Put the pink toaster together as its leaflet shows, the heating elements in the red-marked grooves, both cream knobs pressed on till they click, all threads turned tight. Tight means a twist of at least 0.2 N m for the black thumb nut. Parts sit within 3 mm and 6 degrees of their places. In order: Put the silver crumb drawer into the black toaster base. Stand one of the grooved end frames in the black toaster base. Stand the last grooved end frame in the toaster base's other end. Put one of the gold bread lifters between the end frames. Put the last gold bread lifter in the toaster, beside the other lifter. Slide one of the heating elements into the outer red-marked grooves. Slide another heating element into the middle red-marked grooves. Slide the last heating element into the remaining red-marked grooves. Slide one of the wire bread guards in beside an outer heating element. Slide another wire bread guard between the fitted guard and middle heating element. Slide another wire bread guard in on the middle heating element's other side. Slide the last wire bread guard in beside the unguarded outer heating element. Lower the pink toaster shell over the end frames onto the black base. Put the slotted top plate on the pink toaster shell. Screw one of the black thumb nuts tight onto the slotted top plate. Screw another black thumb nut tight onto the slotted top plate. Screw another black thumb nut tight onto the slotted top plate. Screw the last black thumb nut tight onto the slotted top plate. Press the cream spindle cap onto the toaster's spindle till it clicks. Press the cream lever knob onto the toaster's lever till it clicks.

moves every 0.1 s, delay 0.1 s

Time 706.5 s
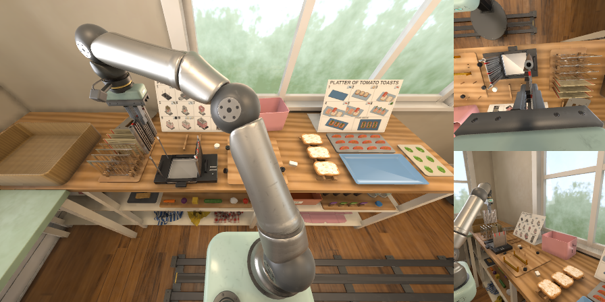C550 R420587353500600500400500499011e499545312

hold
hold
hold
hold
R501504500
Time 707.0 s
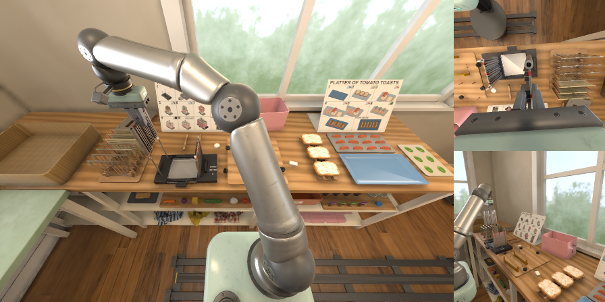C550 R420588353500600500400500499011e500545313

R501510500499499500500
R501516501
R500520501
R500517500
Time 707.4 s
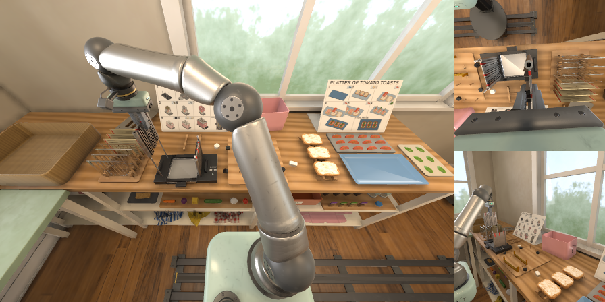C550 R420594353500600499400500498011e501545314

R500512499
R500506500
hold
R500500500
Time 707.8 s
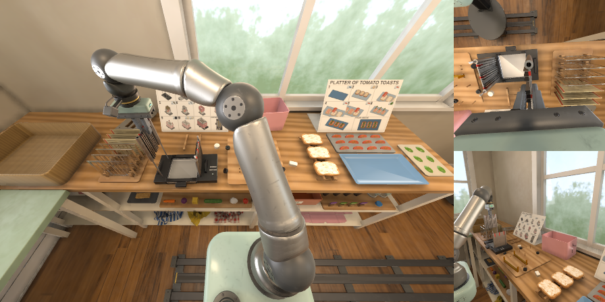C550 R420598353500600499400500498011e502545315

hold
hold
R500506500
R500516500
R500531500
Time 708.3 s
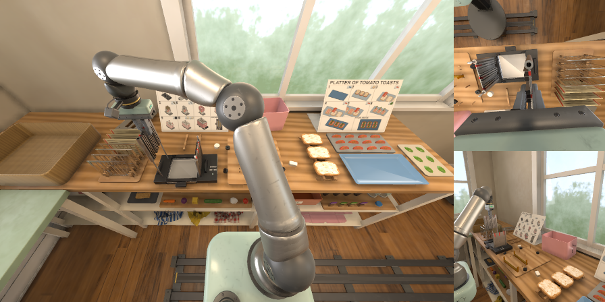C550 R420601353500600499400500498011e502546315

R500543500
R500548500
R500547500
R500538500
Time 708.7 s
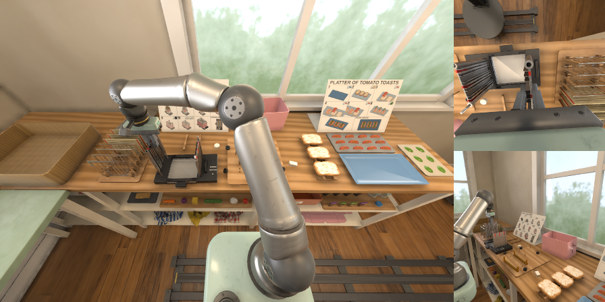C550 R420621353500600499400500498011e503549319

R500529500
R499519500
R499512500
R499506500
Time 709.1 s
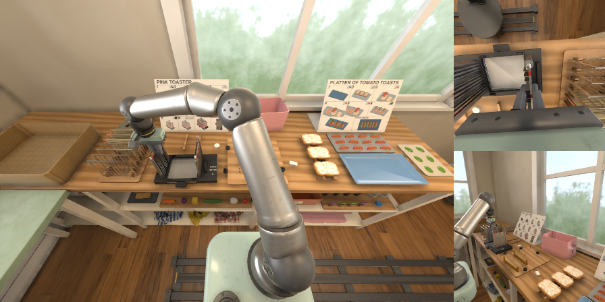C550 R420631353500600499400500498011e502551321

hold
hold
R499501500500500500513
hold
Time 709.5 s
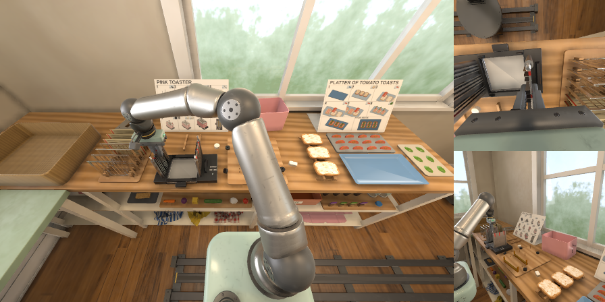C550 R420631353500600500400500499024e502551321

hold
hold
R501496500
R501489500
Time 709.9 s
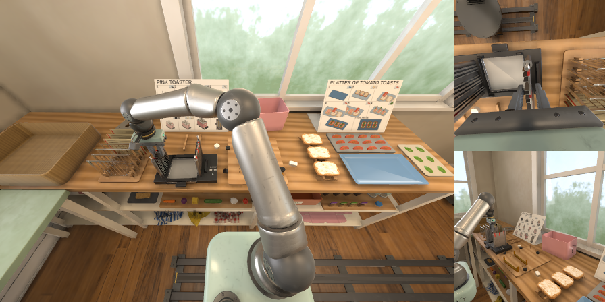C550 R420631353500600500400500498024e502551321

R500479500
R500468500
R506462501500503500500
R516464502500507500500
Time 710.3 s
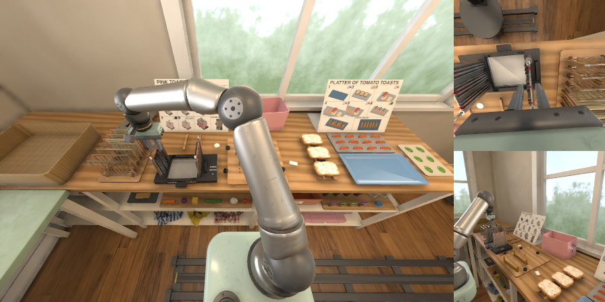C550 R421618353500600500400500500024e504547318

R529474502500512500504e524482491
R543487503500518500500e534478488
R554497505499522500500
R559503505499524500500
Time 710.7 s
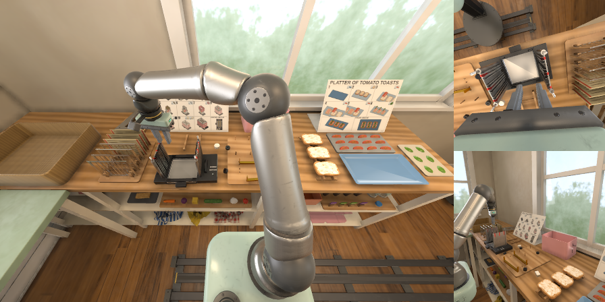C550 R439611354500600500403500525028e517538311

R560508505500525499500
R559511505500525499500
R558514505500525500500
R559516505500525500500
